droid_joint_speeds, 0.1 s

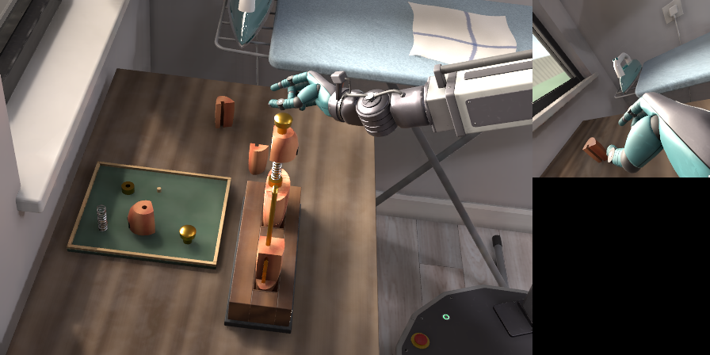R joints 31 63 20 -101 -27 -169, 569 -399 93, 87 -31 -38, -35 -93 -5, 20, tips 15 20 122, 15 74 123, 6 36 87, -9 31 78, -18 32 70. Torso joints 710. Base. Camera 1021 770 1053, -26 -68 -69, -96 28 9

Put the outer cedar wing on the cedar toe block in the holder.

[-0.23, 0.08, 0.091, 0.72, -0.75, -0.08, 0.68, 0.000, -0.036, 0.000, 0.000, 0.033, 0.000, 0.000, 0.000, 0.000, 0.000, 0.000, 0.000, 0.000, 0.000, 0.000, 0.000, 0.000, 0.000, 0.00]
